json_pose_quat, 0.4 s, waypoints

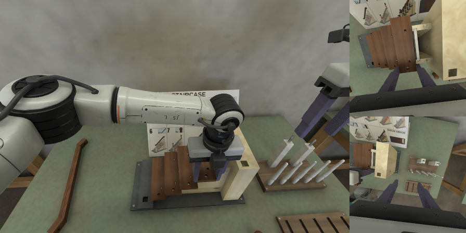R 389 -380 1077, 0 0 -100, 0 -100 0, 68. L 381 -125 900, 0 0 -100, -2 -100 0, 58. Base. Head -5 42. Camera 153 -7 1363, 74 -6 -67, -8 -100 0
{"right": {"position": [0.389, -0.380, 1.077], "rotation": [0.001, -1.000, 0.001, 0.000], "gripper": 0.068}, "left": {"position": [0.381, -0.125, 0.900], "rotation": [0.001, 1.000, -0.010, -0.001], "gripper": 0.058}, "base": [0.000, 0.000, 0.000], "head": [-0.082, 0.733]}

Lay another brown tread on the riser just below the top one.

{"left": {"position": [0.380, -0.123, 0.899], "rotation": [0.005, 1.000, -0.011, 0.001], "gripper": 0.048}}
